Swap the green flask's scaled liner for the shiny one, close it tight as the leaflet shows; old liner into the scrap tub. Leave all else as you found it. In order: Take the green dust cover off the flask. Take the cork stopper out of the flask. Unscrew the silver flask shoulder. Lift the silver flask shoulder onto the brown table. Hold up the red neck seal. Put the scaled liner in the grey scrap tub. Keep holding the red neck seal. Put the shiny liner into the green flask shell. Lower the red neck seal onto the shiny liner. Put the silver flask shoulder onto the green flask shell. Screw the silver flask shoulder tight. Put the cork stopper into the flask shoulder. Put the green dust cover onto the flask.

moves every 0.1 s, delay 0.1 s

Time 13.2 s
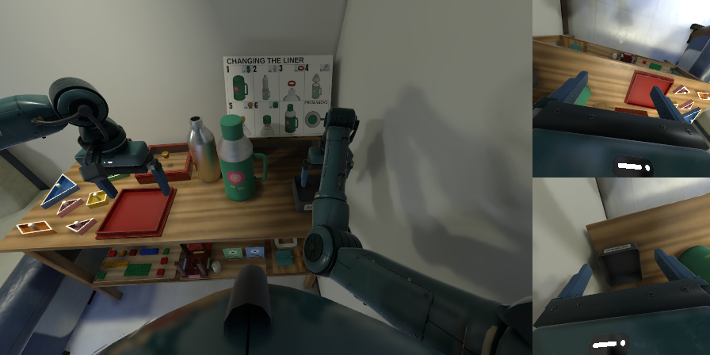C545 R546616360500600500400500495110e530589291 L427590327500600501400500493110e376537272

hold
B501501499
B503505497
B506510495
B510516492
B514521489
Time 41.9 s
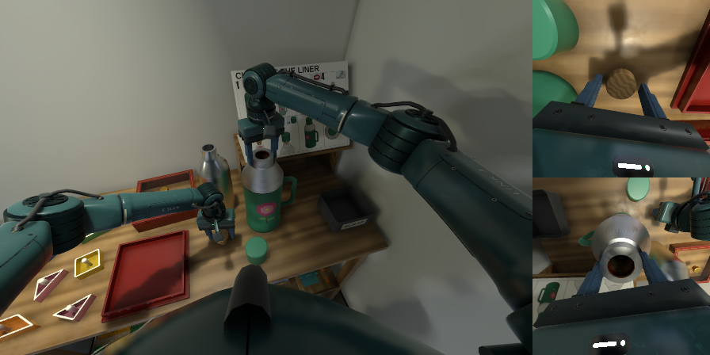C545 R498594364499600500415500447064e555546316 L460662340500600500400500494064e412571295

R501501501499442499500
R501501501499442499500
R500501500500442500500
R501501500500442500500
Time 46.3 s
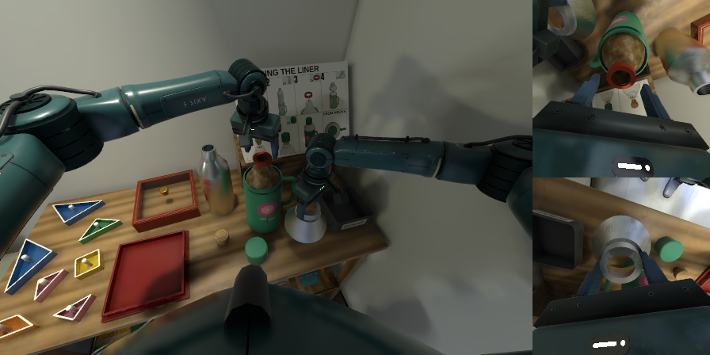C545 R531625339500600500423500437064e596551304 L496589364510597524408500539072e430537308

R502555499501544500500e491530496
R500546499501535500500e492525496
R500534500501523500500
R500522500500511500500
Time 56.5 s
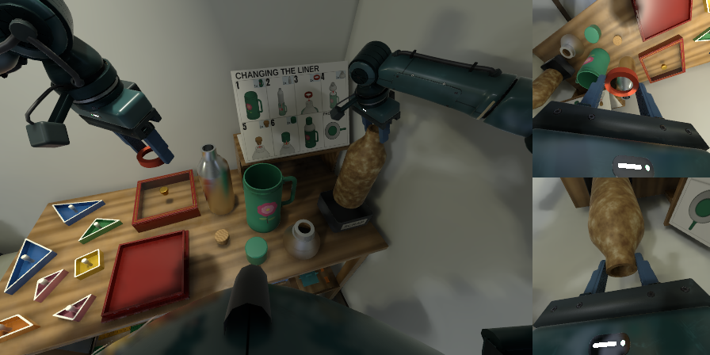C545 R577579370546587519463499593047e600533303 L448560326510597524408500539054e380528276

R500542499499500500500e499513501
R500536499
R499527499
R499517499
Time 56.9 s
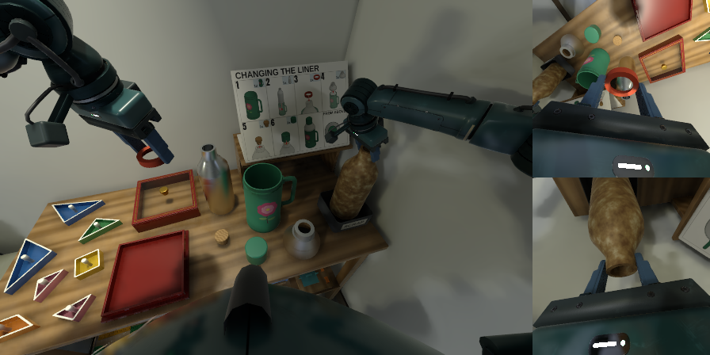C545 R578595370547587518463500593047e600539303 L448560326510597524408500539054e380528276

R499511500
R500505500
hold
hold
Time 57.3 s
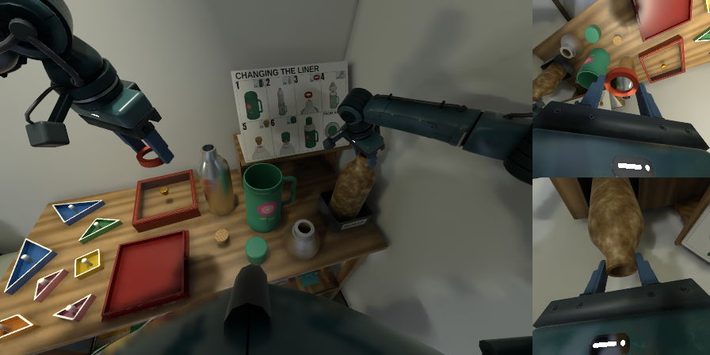C545 R578599370547587518463500593047e600542303 L448560326510597524408500539054e380528276

R500500500
hold
hold
hold
R500499500
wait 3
R499499500500500500521
R500500500
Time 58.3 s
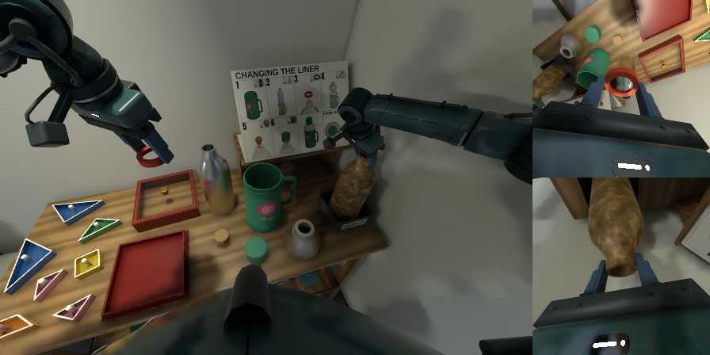C545 R577599370547587518463500593047e600542303 L448560326510597524408500539054e380528276

hold
hold
hold
hold
hold
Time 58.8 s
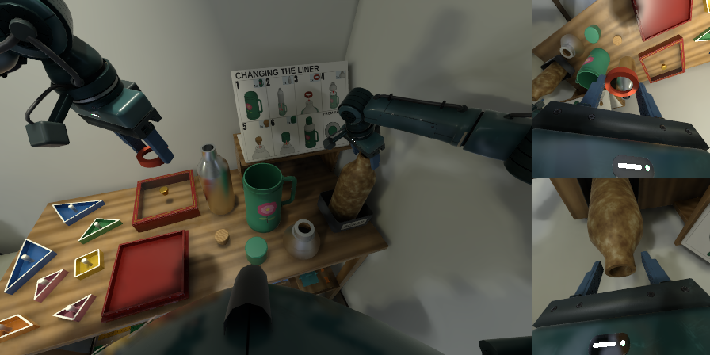C545 R578599370546587518463500593068e600542303 L448560326510597524408500539054e380528276

R496493498
R489482495
R477474495501494500500
R464473497502484499500
R452476500504476499500
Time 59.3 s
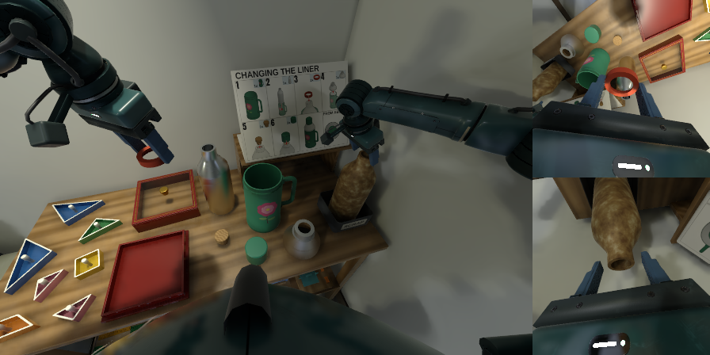C545 R571592368545586522458499591068e599538304 L448560326510597524408500539054e380528276

R445483502504474499500e486491508
R442490504504474499500e482493510
R440494505504473499500e479495511
R439496505504473499500e477498511
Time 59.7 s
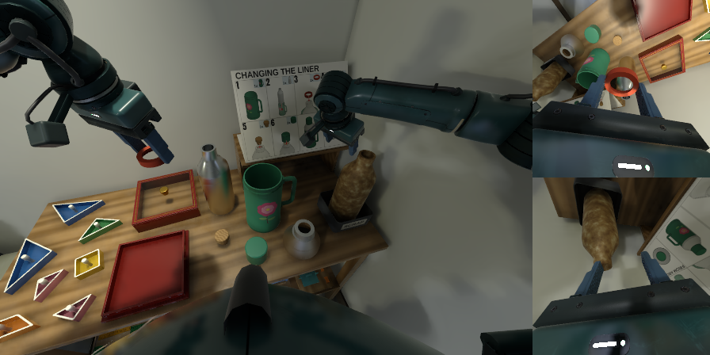C545 R551585369537584540431496572068e594536307 L448560326510597524408500539054e380528276

R439498504504473499500e477498510
R438500505504473499500e475501510
R438501505504473499500e475502509
R438502505504473500500e475503508
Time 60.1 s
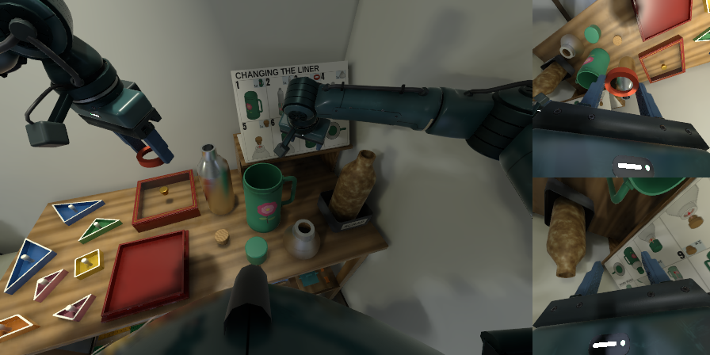C545 R523584372517580557407494536068e581536312 L448560326510597524408500539054e380528276

R438503504504473500500e474501507
R439504504504474499500
R439505504505474499500
R438506504505473500500
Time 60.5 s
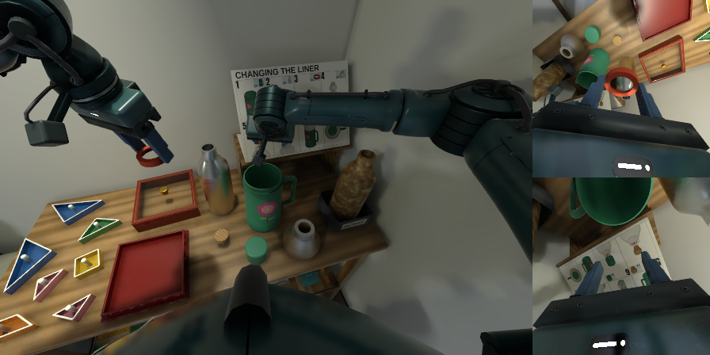C545 R500585373498577564400495503068e572536314 L448560326510597524408500539054e380527276

R438507503504473500500e471507503
R439508503504473499500e467506502
R440510503504473499500e466508500
R449511502504477500500e472510499
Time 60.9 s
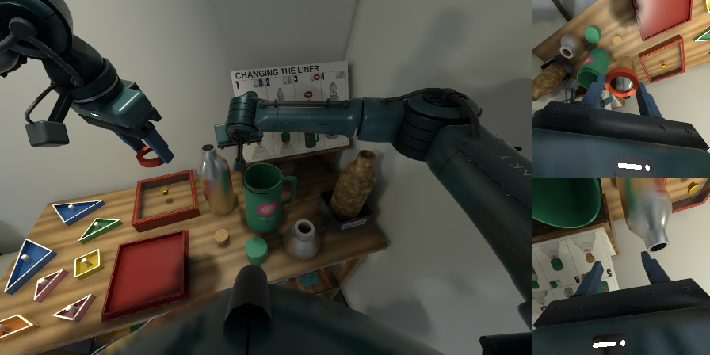C545 R474588375474573563406497465068e559539316 L448560326510597524408500539054e380528276

R463511501503483500500
R479508501502489500500
R491503501
hold
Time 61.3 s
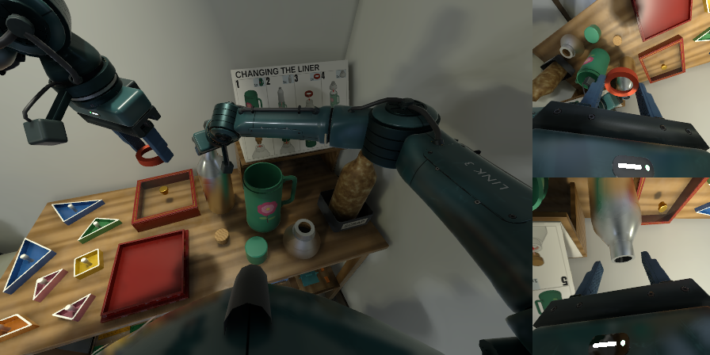C545 R458591375459571557419500442068e549542315 L448559326510597524408500539054e381527276

hold
hold
hold
R497507506
R493514512
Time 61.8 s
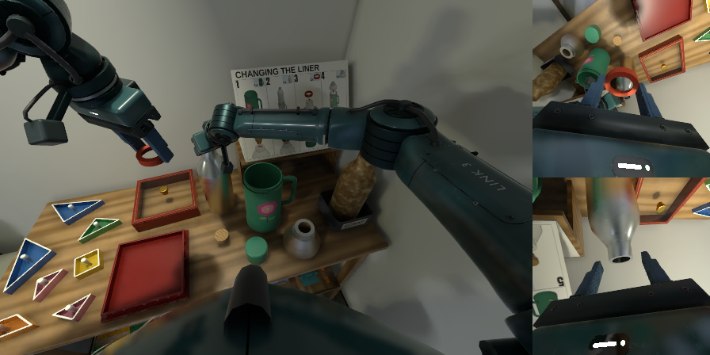C545 R457592376458571557419500441068e548543315 L448559326510597524408500539054e380527276

R490518515
R491516513
R494509507500500500500
R498503502
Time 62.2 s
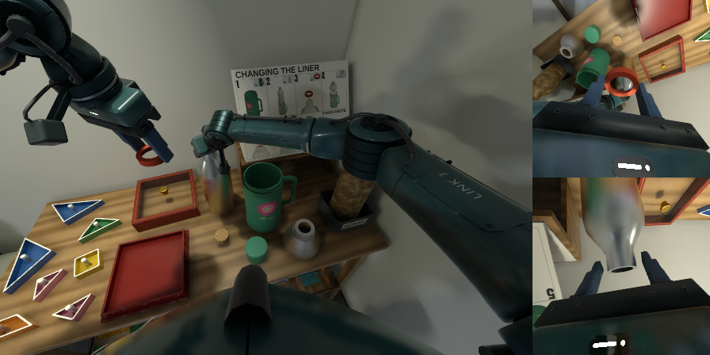C545 R454599381458571557419500441068e542547314 L448559326510597524408500539054e381527276

hold
hold
R500500500500500500462
hold
hold
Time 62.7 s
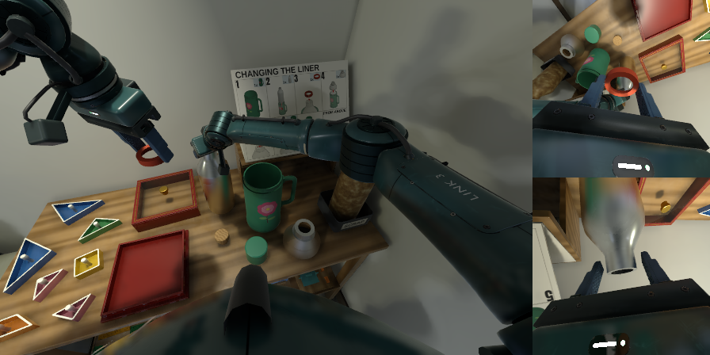C545 R454599381458571557419500441063e541548314 L448559326510597524408500539054e381527276

hold
hold
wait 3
R500496500
R500490500
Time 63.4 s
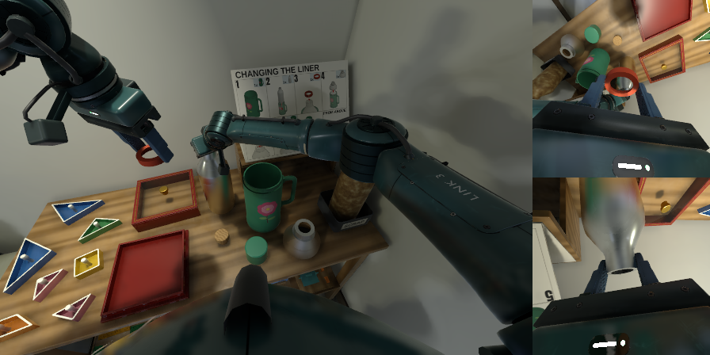C545 R454599381458571557419500441047e541548314 L448559326510597524408500539054e380527276

R500473501500501500500
R501458501500502500500e503476502
R502446500501503501500e504470503
R503443499501503501500e506468501
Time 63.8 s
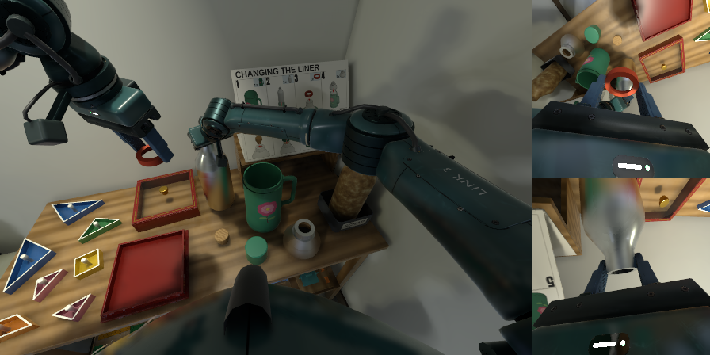C545 R454589381459572557418500442047e541542314 L448559326510597524408500539054e381527276

R504442499501503500500
R505443499501503500500
R506442498501503501500
R509442498501502501500
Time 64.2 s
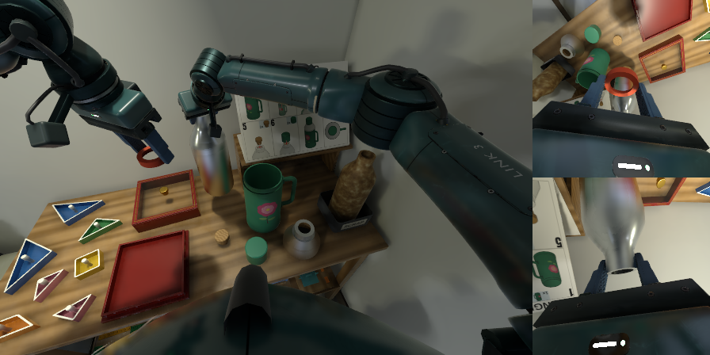C545 R456567381462572559416500446047e543531314 L448560326510597524408500539054e380528276

R512443497501502500500e506470495
R515445496501503500500e508469494
R519447493501503501500e513472495
R525449491501503501500e519475495
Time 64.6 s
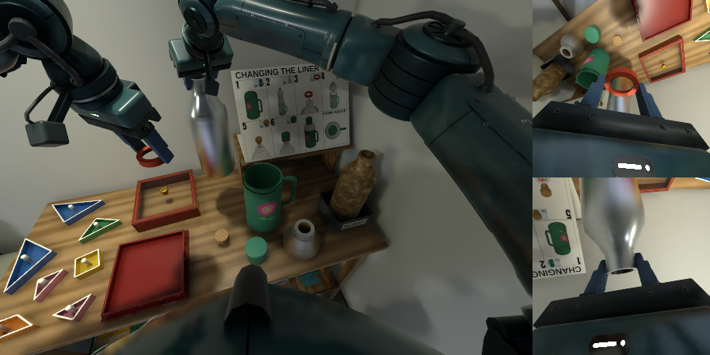C545 R461541379465572560414500449047e547516312 L448560326510597524408500539054e380527276

R533456489500503500500e527478495
R540464486500503500500e536482495
R546481484501503501500e547491496
R551497483501503501500e554500496
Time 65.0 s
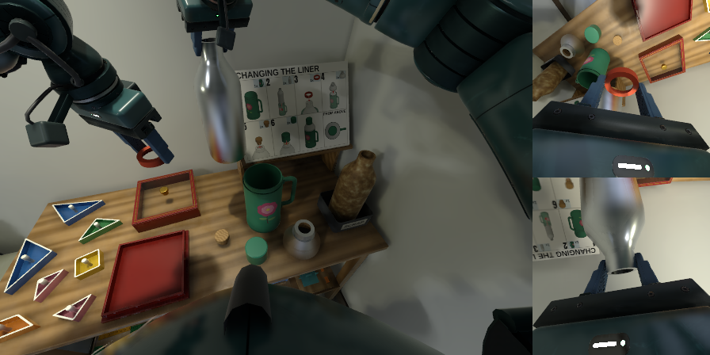C545 R473525374467572561412500452047e556509310 L448560326510597524408500539054e380528276

R550514483500503500500e554507495
R544523484500503500500
R530527488
R517524493499501500500
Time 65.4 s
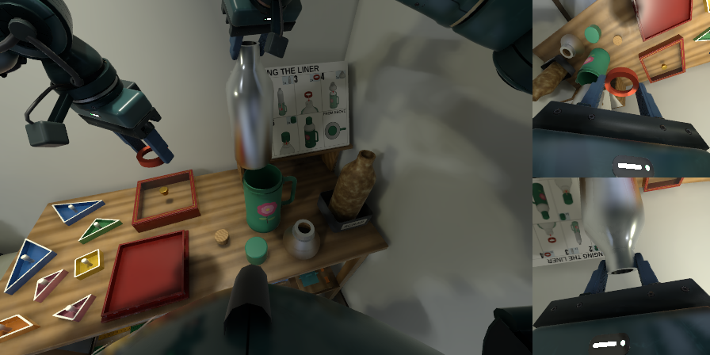C545 R493528367469570564410500456047e577511308 L448560326510597524408500539054e380528276

R506514497
hold
hold
hold
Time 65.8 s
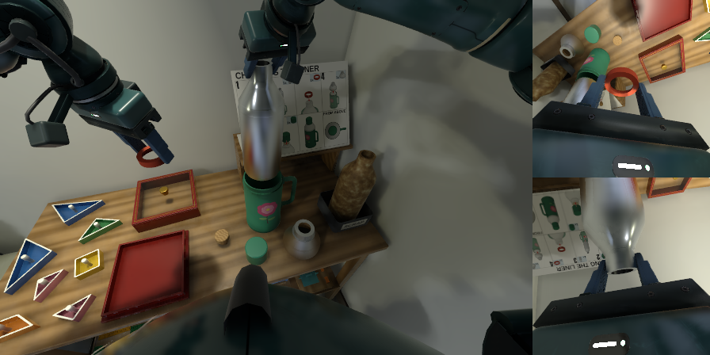C545 R497535366469571563410500457047e583515307 L448560326510597524408500539054e380528276

R502509500
R503520500
R503528500
R501530499
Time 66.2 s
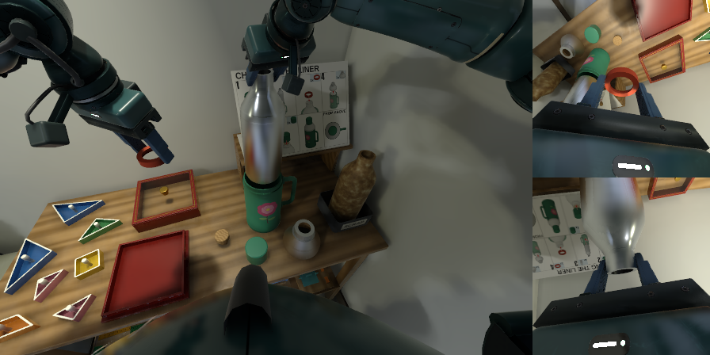C545 R498542366469571564410500457047e584518308 L448560326510597524408500539054e380528276

R500539498e504514502
R500548499
R500554499500500499500
R501555499
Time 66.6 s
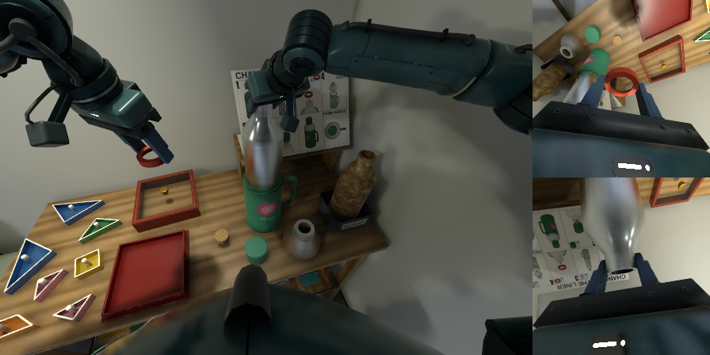C545 R498558366469571564410499457047e586524309 L448560326510597524408500539054e380528276

R501554499e500525503
R501554499e500524502
R500553499e499525502
R500550498e497527501
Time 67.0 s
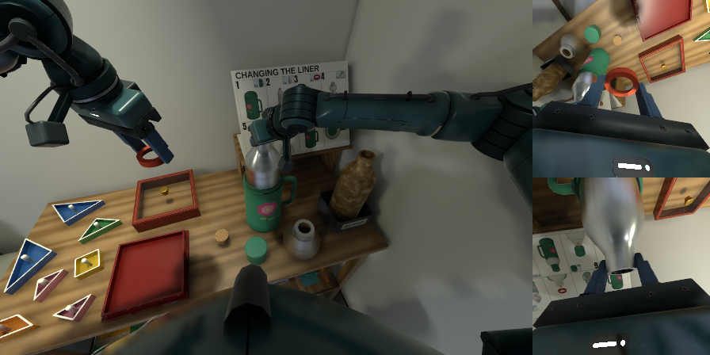C545 R498581366469571564410500457047e586535310 L448560326510597524408500539054e380527276

R500538498e496520501
R500525499e498514500
R500515499e498509500
R500511499e499505500
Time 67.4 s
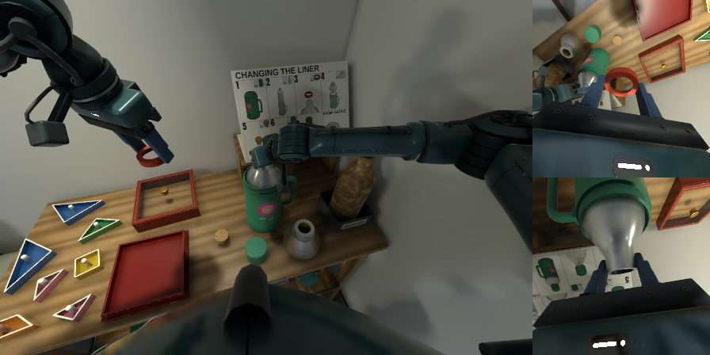C545 R498596366470571564410500457047e585544310 L448560326510597524408500539054e380527276

R501505499e500500500
R501503499
hold
hold
R500499500
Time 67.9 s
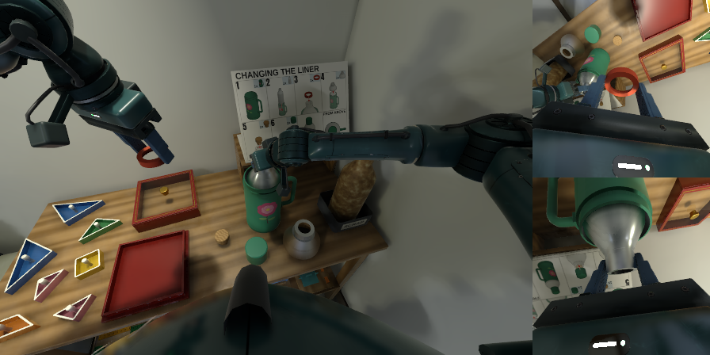C545 R498597366469570564410500457047e585545310 L448560326510597524408500539054e380528276

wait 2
R500499500500500500500
hold
R500500500500500500537 L500498500
L500495500
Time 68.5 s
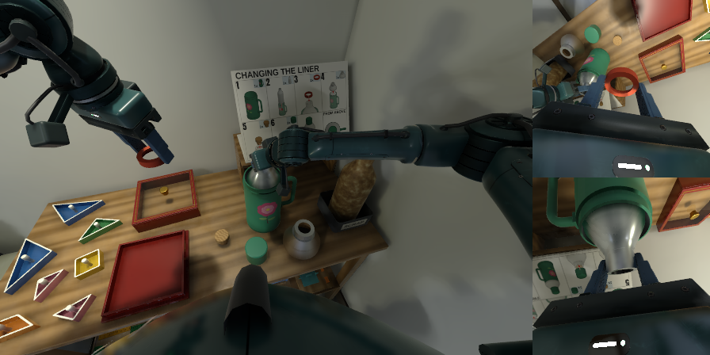C545 R498597366470571564410500457047e585545310 L448560326510597524408500539054e380528276

L503492501
L510492507
R502498497 L519495515
R506490489 L530506525
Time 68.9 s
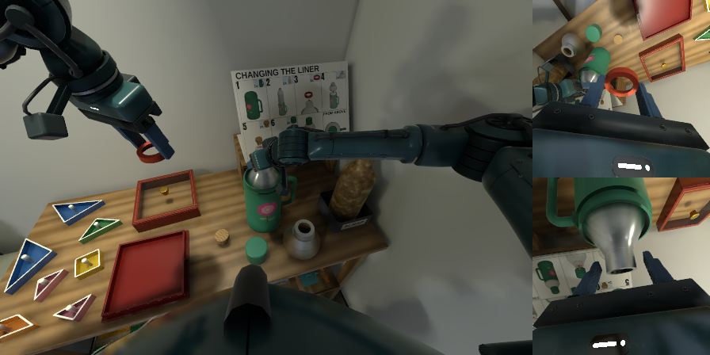C545 R498597366470571564410500457083e586545310 L450557328510597524408500539054e384526281

R512484480498501499500 L538516531
R518486473493503498500 L542523533
R523497471488506497500 L542525533
R528515473485508496500e515496493 L541527533
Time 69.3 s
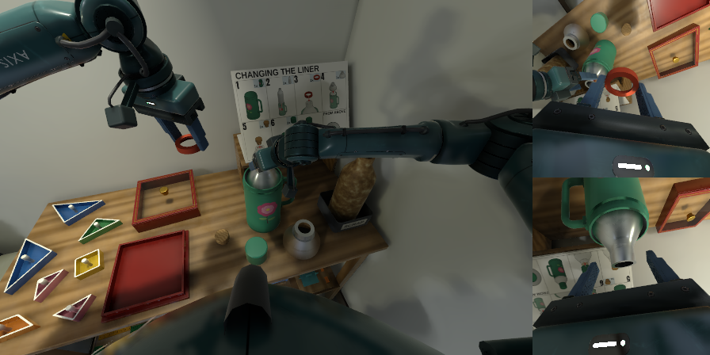C545 R502592358472573562409499459084e590542308 L463563339510597523408500539054e394527291

R531531476483508496500e513501493 L540529533
R530540480482508495500 L540529532
R528543483482508495500 L540530532
R526545485483508495500 L539529532
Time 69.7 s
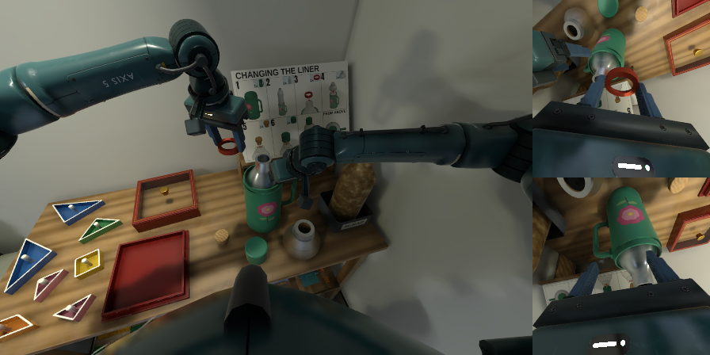C545 R514602348482587546405496469084e595542306 L480574352509597523408500539054e411531302

R525546487483508495500 L536528529
R523546488483508495500 L529523523501500499500
R521545489483508496500e496514500 L520516516
R520545490484508496500 L509508508
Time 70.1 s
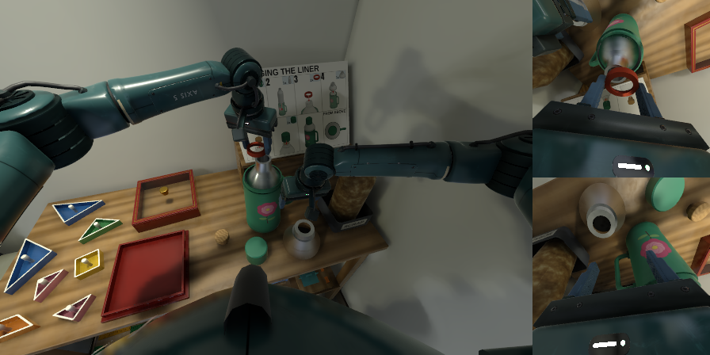C545 R524621343492597524402497481084e596549304 L494585363509597524408499539054e428536307

R518542492485508496500 L502502503
R513534493488506496500
R507522496492504498500
R503511498496502499500
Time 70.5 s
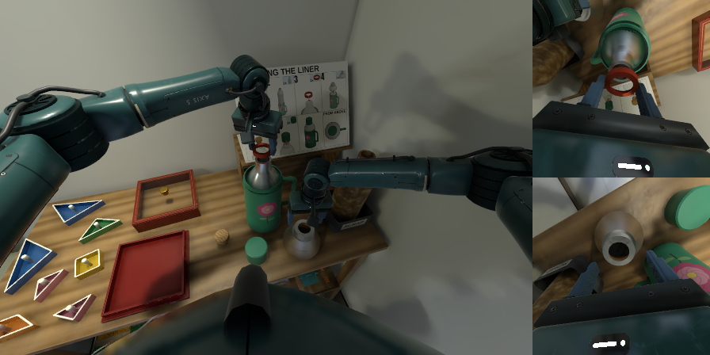C545 R531639339499600504400500492084e593556305 L497587366510596524408500539054e431537308

hold
hold
hold
L501502500
L501504500
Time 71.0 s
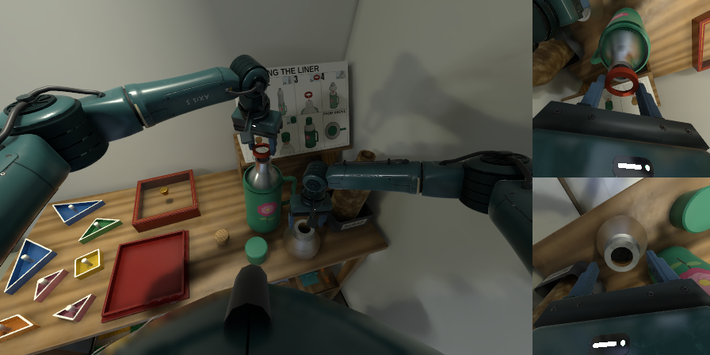C545 R532641339500600500400500494084e592558305 L497587366510596524408500539054e431537308

L501505499
L501505499
L501506500
L501506500
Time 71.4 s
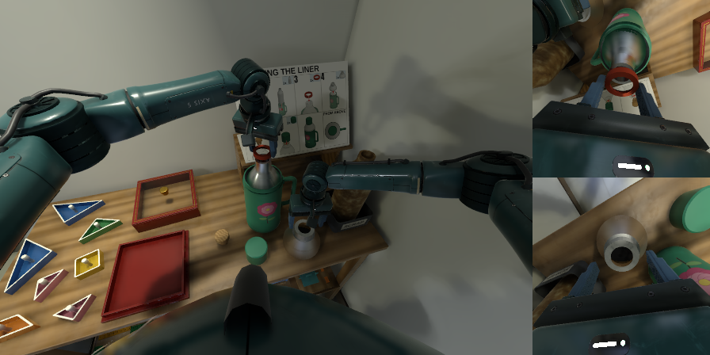C545 R532641339500600500400500494084e592558305 L497589366510596524408500539054e431538308

L501506500
L500506500
L500506500
L500505500
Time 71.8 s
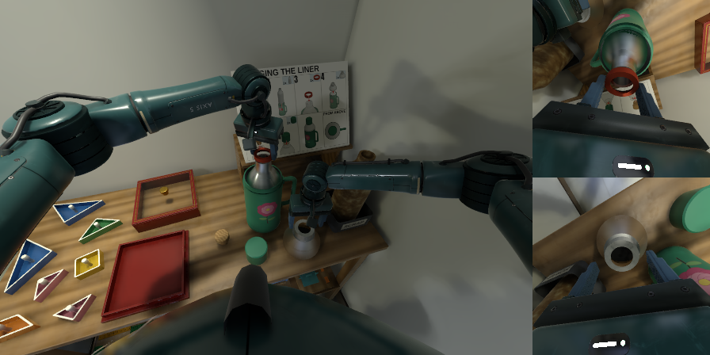C545 R532641339500600500400500494084e592558305 L498592366510596524408500539054e432539308

L500505500
L500506500
L500500500
hold
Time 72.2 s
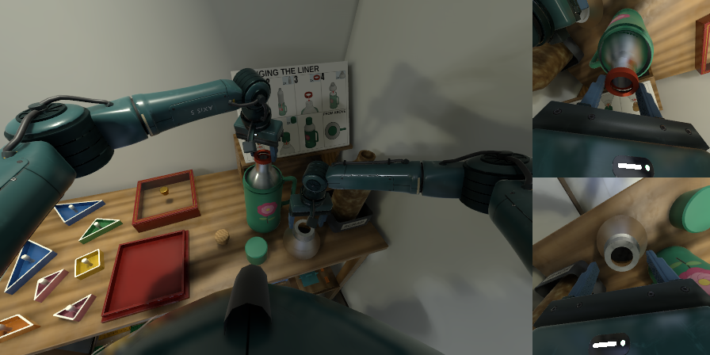C545 R532641339500600500400500494084e592558305 L498593366510596525408500539054e432540308

hold
hold
hold
hold
L500498500
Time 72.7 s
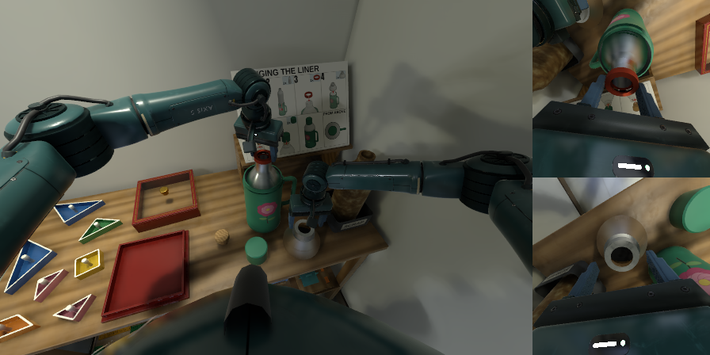C545 R532641339500600500400500494084e592558305 L498593366510596524408500539054e432540308

L500491500
L499484500
L499487500
L500495500499500500500
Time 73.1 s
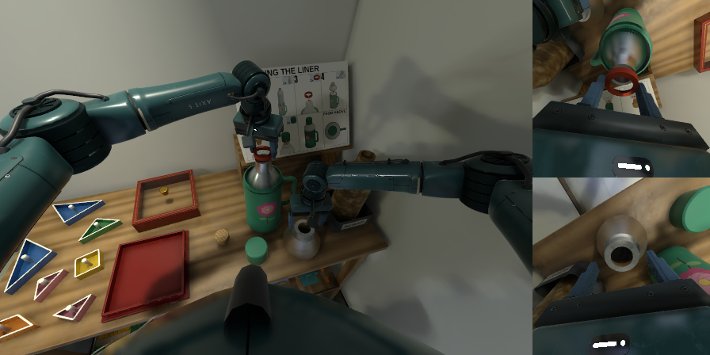C545 R532641339500600500400500494084e592558305 L497588366510596525408500539054e431538308

hold
hold
hold
L500502500
L500505500
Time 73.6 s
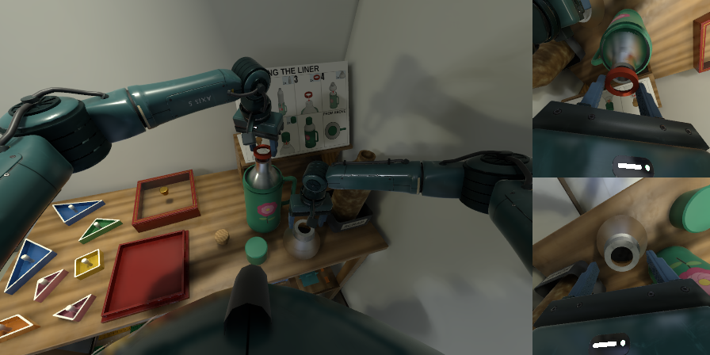C545 R532641339500600500400500494084e592558305 L498588366510597524408500539054e432538308

L500506500
L500506499
L499505499
L499506500
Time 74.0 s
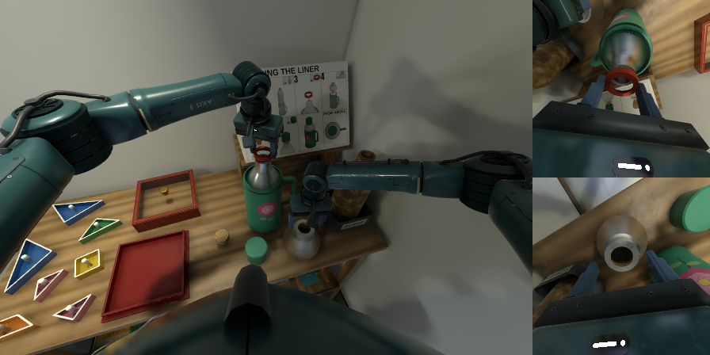C545 R532641339500600500400500494084e592558305 L498590365510597524408500539054e432539308

L500506500
L500506500
L500505500
L500505500
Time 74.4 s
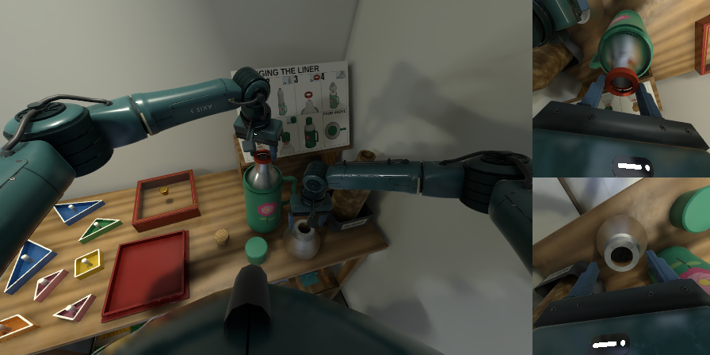C545 R532641339500600500400500494084e592558305 L497593365510597524408500539054e432540308

L500506500
L500506500
hold
L500500500
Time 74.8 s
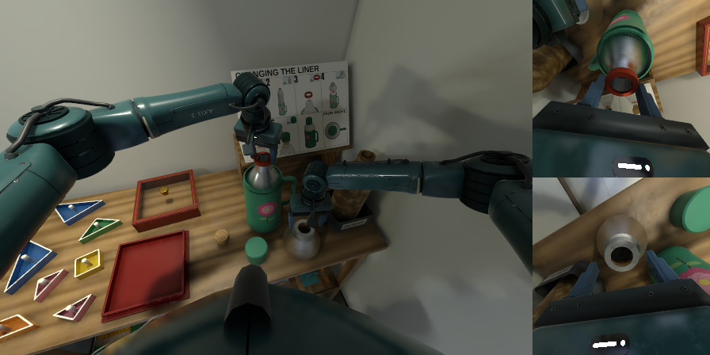C545 R532641339500600500400500494084e592558305 L497595366510597524408500539054e432541308

hold
hold
hold
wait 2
R500509501 L500500500500500500517
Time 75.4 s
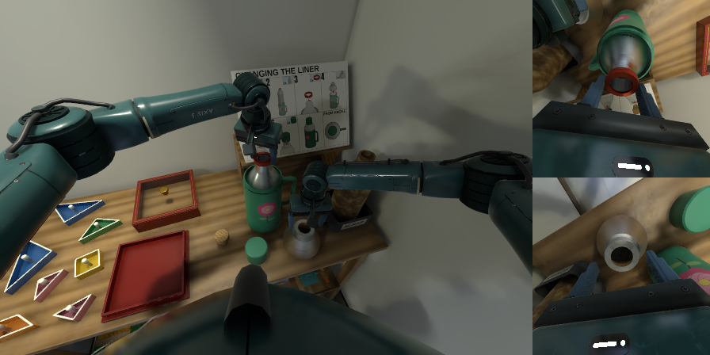C545 R532641339500600500400500494084e592558305 L497595365510597524408500539054e432541308

R499518501
R499522500
R500519501
R500512500
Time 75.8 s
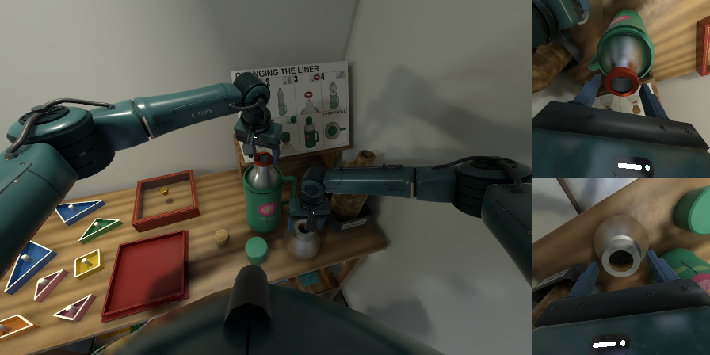C545 R532647339500600500400500494084e590561305 L497595365510597524408500539071e432541308

hold
hold
hold
R500500500500500500466
hold
